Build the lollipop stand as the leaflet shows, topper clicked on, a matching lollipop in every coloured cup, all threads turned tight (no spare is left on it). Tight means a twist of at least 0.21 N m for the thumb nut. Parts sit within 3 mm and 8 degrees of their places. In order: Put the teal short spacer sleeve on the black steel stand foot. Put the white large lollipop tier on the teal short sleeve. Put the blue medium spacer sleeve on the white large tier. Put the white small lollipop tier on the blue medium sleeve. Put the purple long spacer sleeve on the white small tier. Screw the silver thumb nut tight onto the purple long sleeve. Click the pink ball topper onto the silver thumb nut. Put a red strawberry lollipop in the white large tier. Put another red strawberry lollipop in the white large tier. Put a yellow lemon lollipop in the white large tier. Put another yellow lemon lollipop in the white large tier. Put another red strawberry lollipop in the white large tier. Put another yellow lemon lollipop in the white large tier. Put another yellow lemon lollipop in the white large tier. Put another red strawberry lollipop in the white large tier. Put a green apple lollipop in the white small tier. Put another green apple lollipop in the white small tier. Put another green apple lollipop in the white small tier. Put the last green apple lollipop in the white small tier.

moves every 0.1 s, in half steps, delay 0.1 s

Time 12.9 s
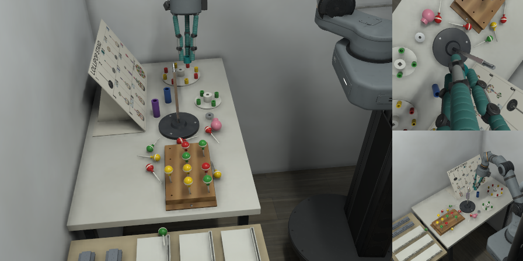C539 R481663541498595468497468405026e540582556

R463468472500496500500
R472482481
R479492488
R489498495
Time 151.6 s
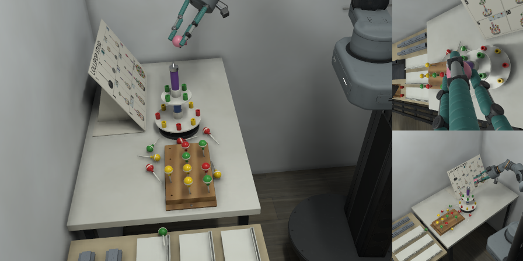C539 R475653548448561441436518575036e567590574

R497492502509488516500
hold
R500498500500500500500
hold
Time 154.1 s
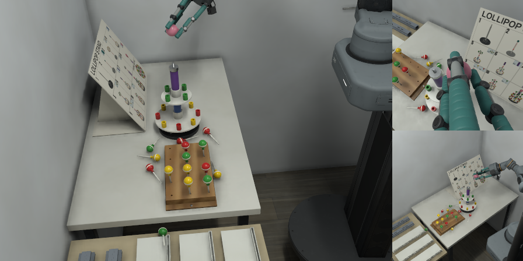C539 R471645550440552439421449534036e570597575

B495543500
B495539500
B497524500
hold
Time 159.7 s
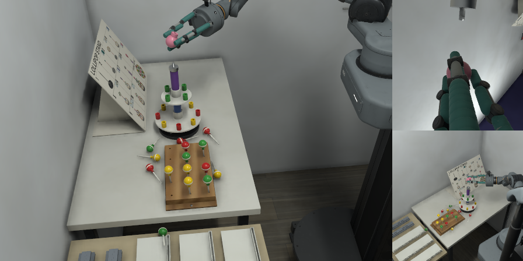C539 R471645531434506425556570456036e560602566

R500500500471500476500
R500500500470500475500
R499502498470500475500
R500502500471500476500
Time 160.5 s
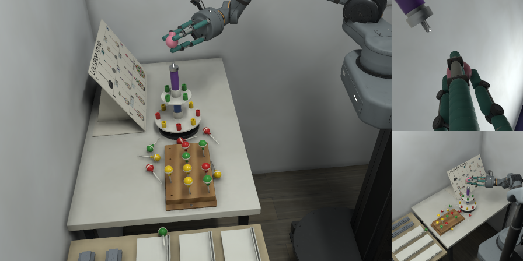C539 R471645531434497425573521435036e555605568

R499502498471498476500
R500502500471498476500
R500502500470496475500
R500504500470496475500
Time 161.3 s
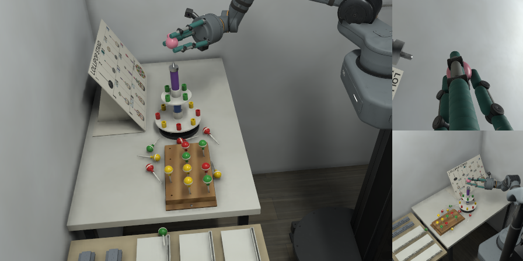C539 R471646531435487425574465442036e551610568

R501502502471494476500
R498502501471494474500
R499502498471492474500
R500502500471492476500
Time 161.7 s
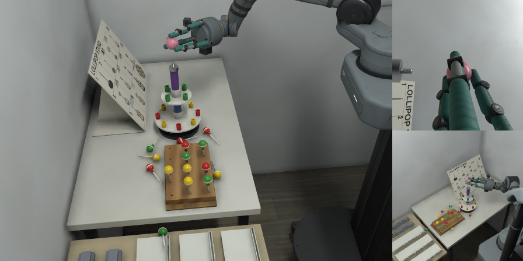C539 R471647531436482425567440456036e550614569

R500502500471492476500
R498502501471492476500
R500502500473492475500
R500502500473490475500
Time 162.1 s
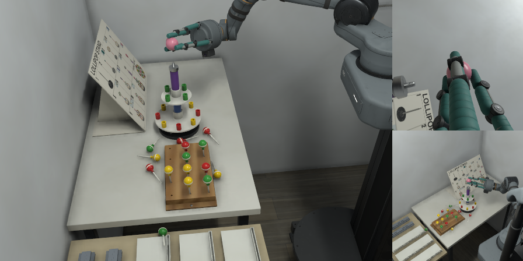C539 R471648531437477426555420478036e547617569

R501502502471490476500
R500502500473490480500
R500502500484494487500
hold
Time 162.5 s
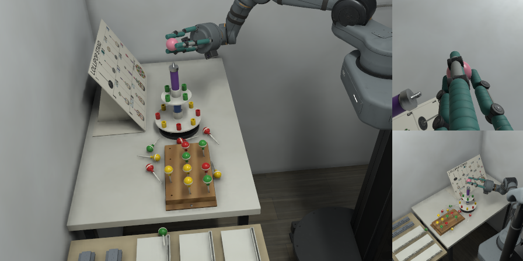C539 R471648532438473426543410497036e546620569

hold
R500500500
R500500500499500498500
R500502500487496489500
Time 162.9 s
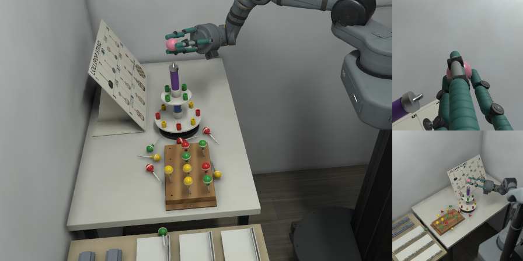C539 R471648532438473426541409499036e546620569

R500502500476490480500
R500502500474488477500
R500504500474488477500
R500502500473488475500
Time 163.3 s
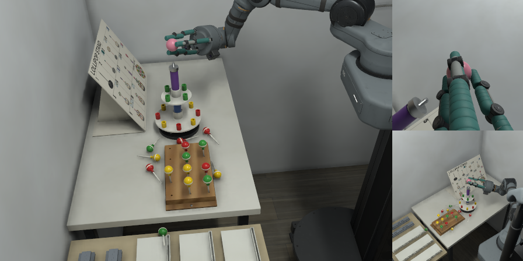C539 R471649532439470427529406514036e545622569

R500502500471488476500
R500502500472488478500
R500504500472486478500
R500504503473486475500
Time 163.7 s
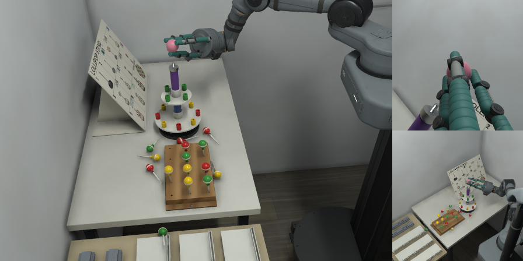C539 R471649532440465428511407536036e543626568

R500502500473486475500
R500504500474486477500
R502506499474484477500
R500508500472484478500
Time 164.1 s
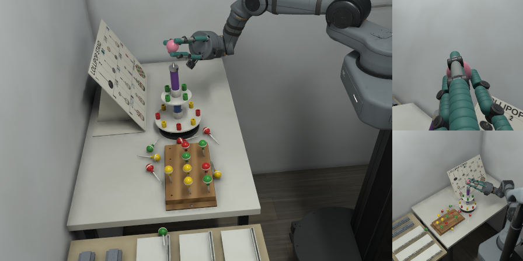C539 R472650532441461429490417554036e542629568

R500512500475484479500
R500516497475484479500
R502516496475484479500
R500514497477488482500
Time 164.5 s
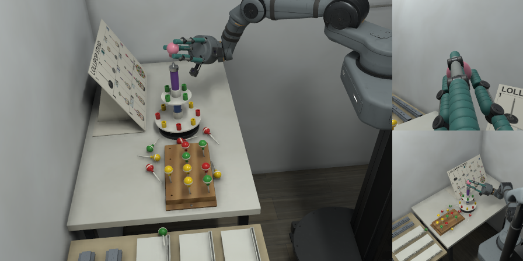C539 R472652532443457430469432566036e541635566

R500512497482490486500
R500510497489492491500
R500506500494496495500
R500502500498498497500
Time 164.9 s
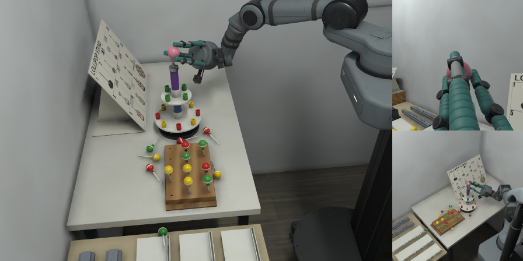C539 R472655531444454431457446572036e540640565

R500500500
hold
hold
R498502501499500498500
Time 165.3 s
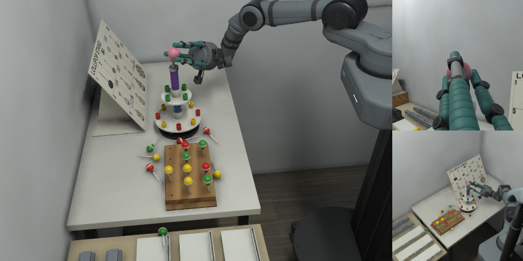C539 R472655531444454431455447572036e540641565

R497504502499500496500
R495504503498500494500
R495504503498500494500
R497502502498500497500
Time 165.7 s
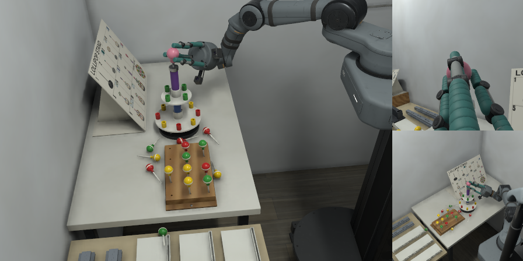C539 R471656532443455432453449573036e540640565

hold
hold
R499502498
R499504498
R499506498
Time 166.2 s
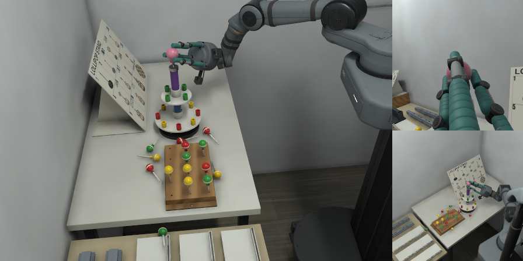C539 R471656532442455432453450573036e540641565

R500506500
R500508500
R500510500
R500508500
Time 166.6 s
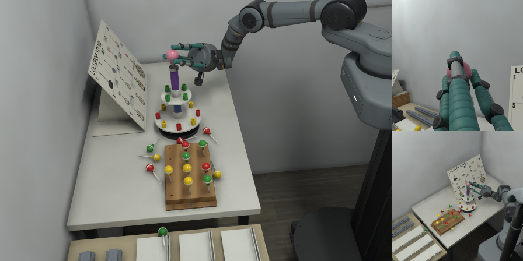C539 R471658532443455432453450573036e540642564

hold
hold
hold
R500504500
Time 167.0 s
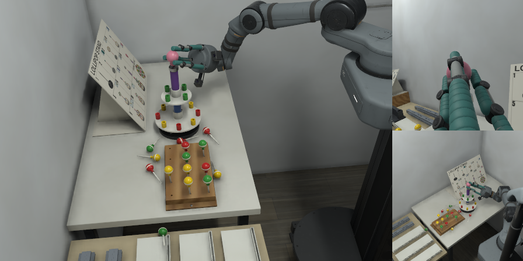C539 R471659532442455432453450573036e540643564

R500510500
R500512500
R499510498
R499512498
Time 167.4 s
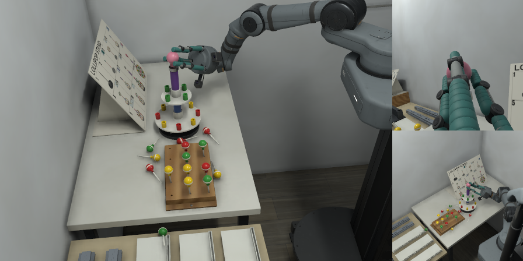C539 R471660532443454432453450573036e541645564

R499514498
R499516498
hold
hold
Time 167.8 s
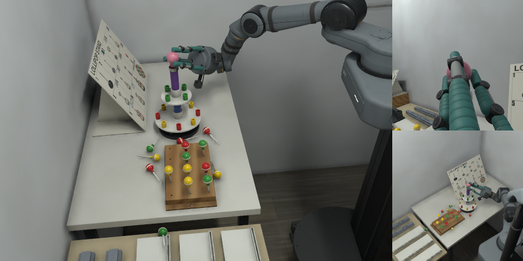C539 R471660532443453432454450573036e541646564

R499512498
R499506498
R499502498
R499500498
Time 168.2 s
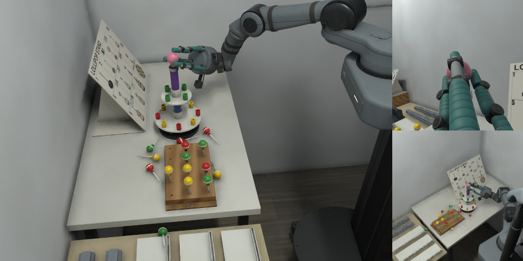C539 R471660532443454432453450573036e541646564

R499496498
hold
R499494498
hold
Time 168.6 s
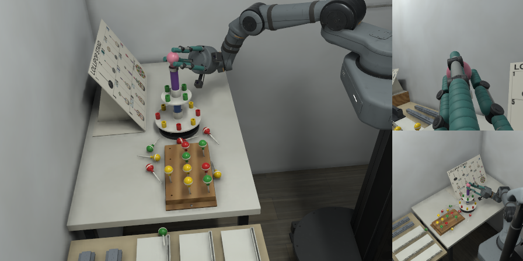C539 R471660532442455432453450573036e541645564

hold
R499498498500500500517
R499500498
hold
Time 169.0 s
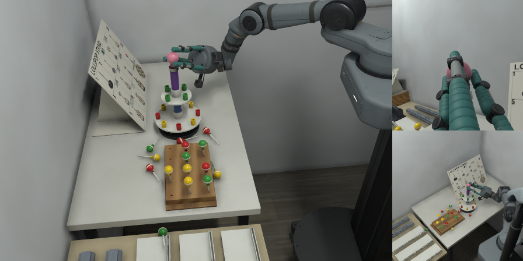C539 R471660532442455432453450573040e540644564

hold
hold
hold
hold
hold
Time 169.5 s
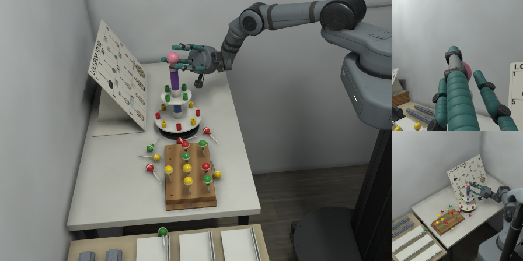C539 R471660532442455432453450573053e540644564

R505506507
R512510514
R521512522504502502500
R526512526510506503500
R524506520519510506500e523472528
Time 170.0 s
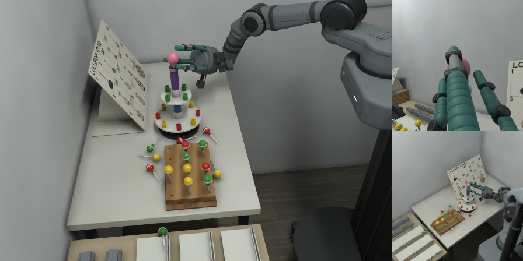C539 R473662534442455432454449572053e543646566

R519496509526514509500e519450526
R514488502531514510500
R513488501534514510483
R513488501535512512500
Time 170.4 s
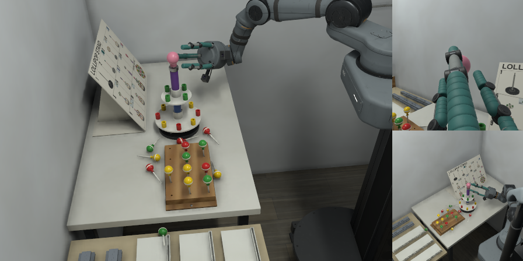C539 R477661537437464431463435566053e546637572

R514488500535512512500
R513486501535510512500
R514486502535508512500
R513488501535508512500
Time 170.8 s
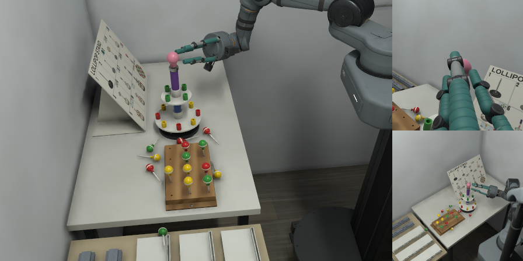C539 R480659537433478430476417550036e549622575

R512488499535508512500
R512490496537506511500
R510490497537504511500
R509490496537504511500
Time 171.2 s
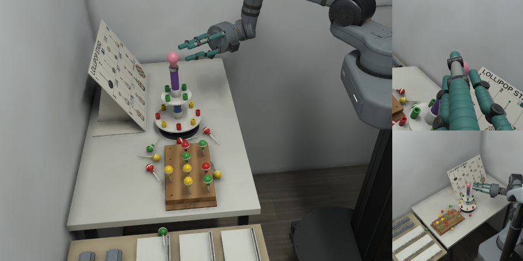C539 R483656537429491430485405527036e552609575

R507492493537502511500
R507492490537502511500
R507494490537500511500
R507494490537500511500
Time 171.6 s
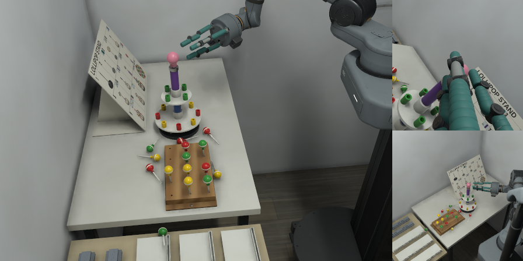C539 R485655535428505431494400499036e555597573

R506494491536498509500
R505492489536496509500
R505494489539496509500
R506494488539496509500
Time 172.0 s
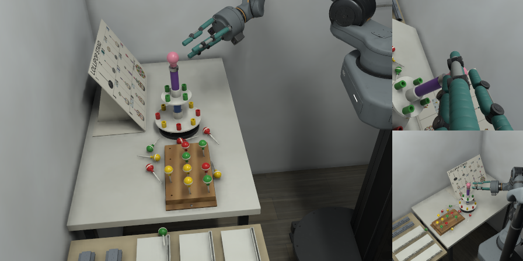C539 R486653533427518434501404472036e559586568

R507494490537494508500
R507494490537492508500
R507494490536492509500
R505494489535492507500
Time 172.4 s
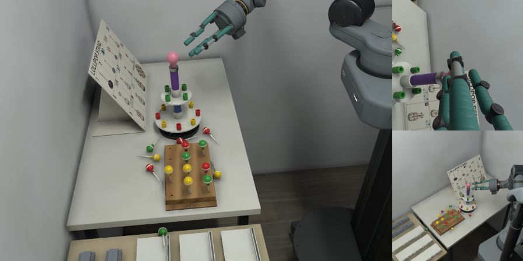C539 R488652531428532438509416446036e563576561

R505494489536490506500
R502494489536488506500
R500496490536488506500
R499498488536488506500e520476466
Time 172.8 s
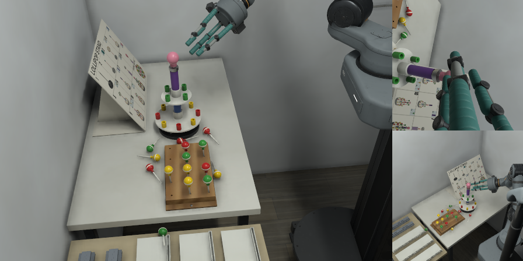C539 R489651529431544443517434427036e566569554

R496498488535486504500
R495498489535484504500
R494500487537484503500
R495500486536484502500
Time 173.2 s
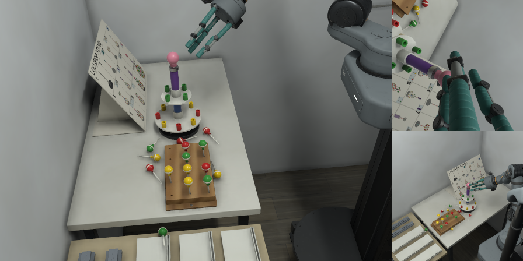C539 R488650526434556449528456415036e570564547

R496498488534484503500
R496498488534482503500
R495498489533480501500
R495498489533480501500
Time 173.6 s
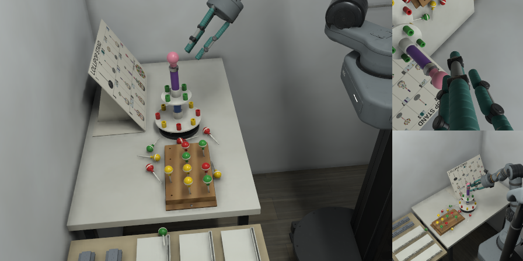C539 R487650524439567457540480411036e571560539

R495500489533480498500
R495498486533478498500
R496500488530478498500
R496500488530478498500
